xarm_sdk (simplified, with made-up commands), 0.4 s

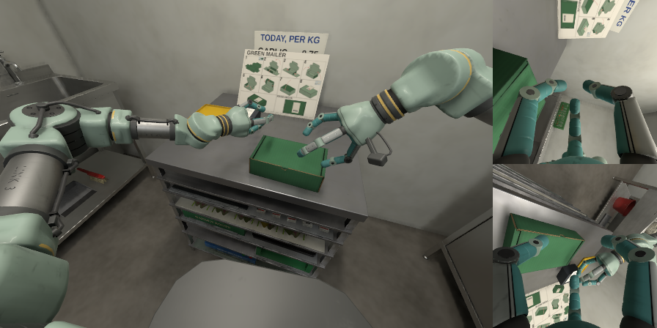R 498 -72 1028, 11 63 -77, 12 76 64, 90, tips 0 -53 146, 46 27 146, -47 26 146. L 673 70 1014, 75 -64 -13, 54 48 69, 30, tips 0 23 147, 20 -12 146, -20 -11 146. Base. Head 11 41. Camera 109 17 1302, 73 15 -66, 20 -98 0
right.set_servo_cartesian([498.2, -72.0, 1028.2, 139.9, 0.1, 170.8])
right.set_gripper_position(539)
right.move_thumb(0.0, -53.0, 146.4)
right.move_index(45.7, 26.6, 146.4)
right.move_middle(-46.6, 26.1, 146.3)
left.set_servo_cartesian([672.9, 70.0, 1014.3, 101.0, 44.9, 57.3])
left.set_gripper_position(179)
left.move_thumb(0.0, 22.9, 146.7)
left.move_index(20.1, -11.7, 146.4)
left.move_middle(-19.7, -11.3, 146.3)
base.move(0.0, 0.0, 0.0)
head.move(11.4, 41.4)

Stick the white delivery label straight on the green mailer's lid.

right.set_servo_cartesian([498.2, -71.9, 1027.9, 140.0, 0.1, 170.8])
right.set_gripper_position(542)
right.move_thumb(0.0, -53.6, 146.5)
right.move_index(45.2, 26.7, 146.3)
right.move_middle(-46.7, 25.6, 146.3)
left.set_servo_cartesian([712.0, 147.3, 977.2, 101.8, 17.6, 73.7])
left.set_gripper_position(183)
left.move_thumb(0.0, 23.4, 146.8)
left.move_index(20.3, -11.9, 146.5)
left.move_middle(-20.1, -11.6, 146.7)
base.move(0.1, 0.1, 0.0)
